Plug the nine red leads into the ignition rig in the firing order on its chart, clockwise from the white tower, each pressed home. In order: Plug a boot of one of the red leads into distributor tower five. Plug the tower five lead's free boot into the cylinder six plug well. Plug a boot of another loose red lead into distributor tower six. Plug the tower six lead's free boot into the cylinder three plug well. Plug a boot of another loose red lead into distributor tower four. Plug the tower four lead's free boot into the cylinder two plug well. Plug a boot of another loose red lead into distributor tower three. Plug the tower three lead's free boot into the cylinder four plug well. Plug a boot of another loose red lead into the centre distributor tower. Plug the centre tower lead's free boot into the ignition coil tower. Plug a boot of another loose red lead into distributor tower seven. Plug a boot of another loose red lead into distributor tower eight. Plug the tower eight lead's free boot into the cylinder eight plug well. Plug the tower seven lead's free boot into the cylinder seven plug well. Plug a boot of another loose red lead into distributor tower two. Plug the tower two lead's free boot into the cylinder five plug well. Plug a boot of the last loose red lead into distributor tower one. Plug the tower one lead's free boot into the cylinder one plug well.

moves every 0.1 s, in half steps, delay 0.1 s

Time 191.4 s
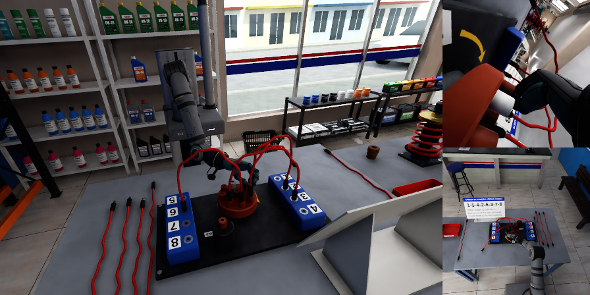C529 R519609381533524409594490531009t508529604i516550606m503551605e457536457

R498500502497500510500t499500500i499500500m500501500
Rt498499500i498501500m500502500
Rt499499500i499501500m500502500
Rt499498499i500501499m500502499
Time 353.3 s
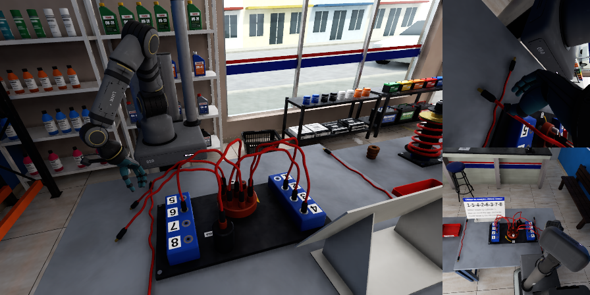C529 R424615389523589461527532591028t512519604i517560605m503560606e441506425

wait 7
R500498498
hold
hold
R500500500
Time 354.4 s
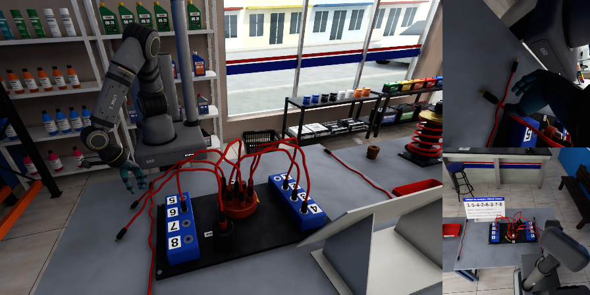C529 R423616389522590462526532591028t512519604i517560605m503560606e442507424

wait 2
R490516495500506498500
R481534490500512496500
R477550485499516494500
R482552482499514494500
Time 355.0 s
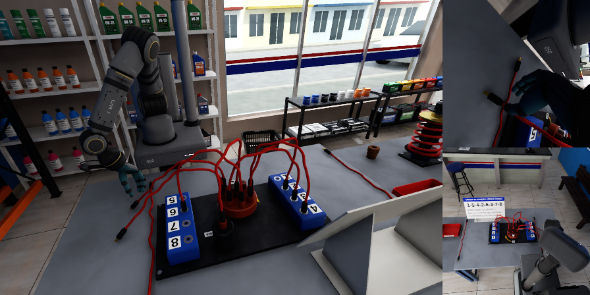C529 R421620388522589461531532590028t512519604i517560605m503560606e442509421

R490546485498510496500
R498536486500506498500
R501520492
R500508496
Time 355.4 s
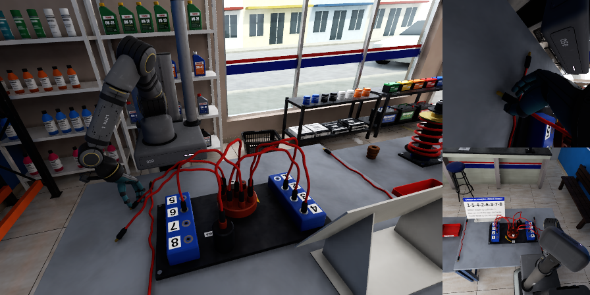C529 R420628385522589459537531588028t512519604i517560605m503560606e440515412

hold
hold
Rt500504500i501497500m500494499
hold
Rt500504501i500496501m500494500
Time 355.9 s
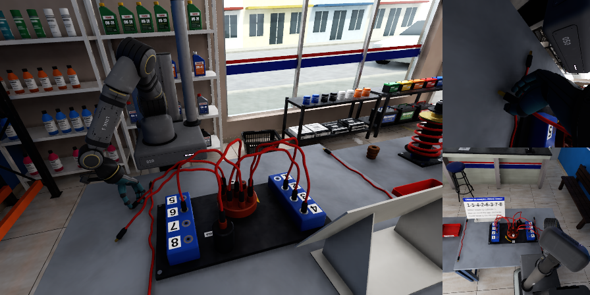C529 R420628385522589459537531588024t513521604i518558605m503557605e440516411

Rt500504500i500497500m500495500
Rt500504500i500495500m500495500
Rt500505500i500494500m500495500
Rt500504500m500495500
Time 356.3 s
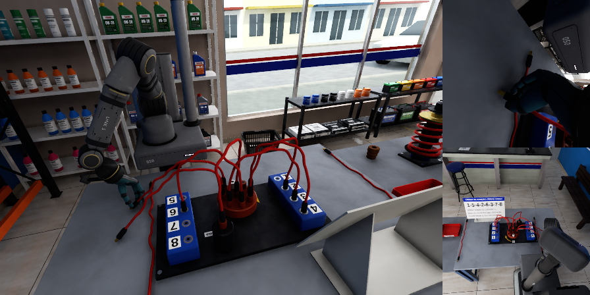C529 R420628385522589459537531588014t513525605i518554605m503551605e440516411

Rt500499500i500495500m501500500
Rt500505499i500497499m501498499
Rt501514495i499493497m500496497
Rt502523492i499489495m500493497
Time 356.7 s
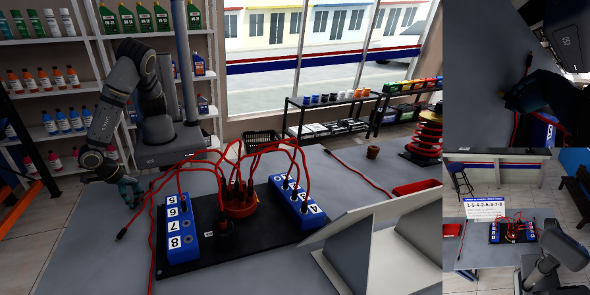C529 R420628385522589459537531588012t513525605i518550606m504550605e440516411

Rt503523491i499487495m500492497
hold
hold
R500474498498500498500m501492496
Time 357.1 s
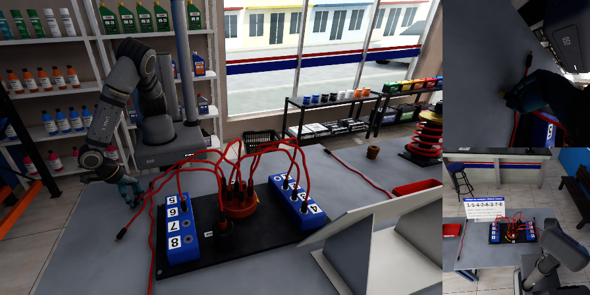C529 R420628385522589459537531588010t513528604i517550605m503549606e440516411

R500444496499500494500
R501414492499500488500
R501398488498500480500
R504388482497500474500
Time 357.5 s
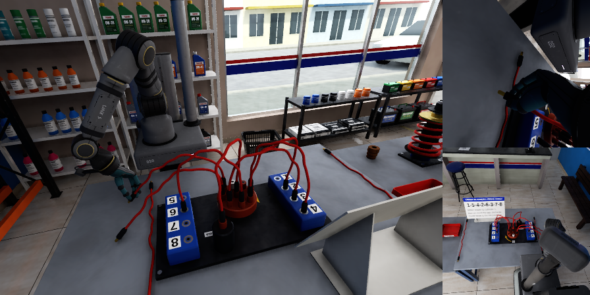C529 R420617384526587458538530587009t513528604i517550605m504549605e439511416

R506386479497500470500
R516390466498500466500
R529400453496500461500
R545420437496502461500
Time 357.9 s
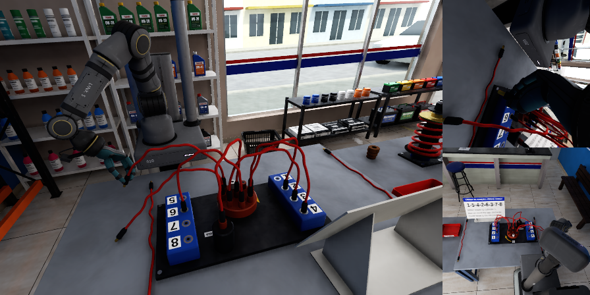C529 R423596380542580457544524587009t513528604i517550605m504549605e434505425

R561442424496500461500
R572466415496500461500
R576482412496500463500t501520492
R580498412496502465500
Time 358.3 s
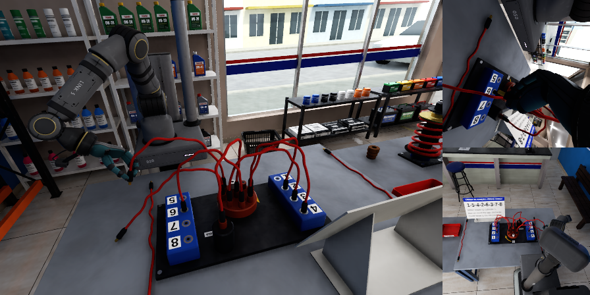C529 R435586366560567455549514586009t513528604i517550605m504549605e434508420

R584508415496502467500e512552443
R587522419495502469500
R588536427495502471500
R587554441497502475500
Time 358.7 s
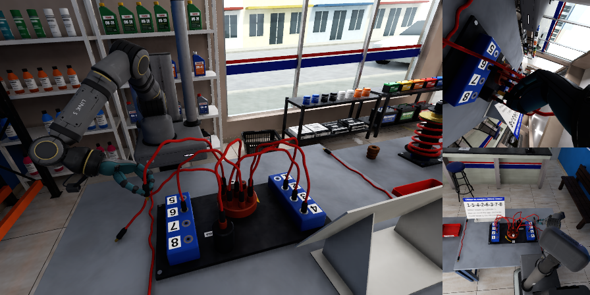C529 R451587350571553454551506586010t513528604i517550605m504550605e436517410

R585568457496502479500
R575576472498502484500
R564578483497502488500
R550568487
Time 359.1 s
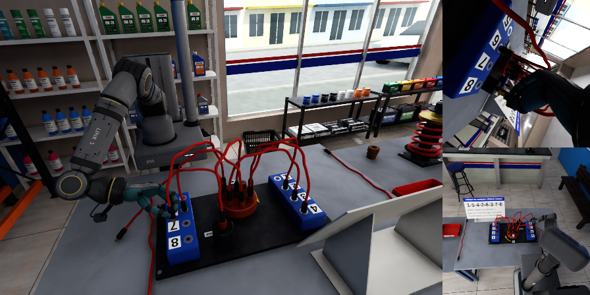C529 R466599343577543453552501586009t513528604i517550605m504550605e438528401

R538554488
R521532492
hold
hold
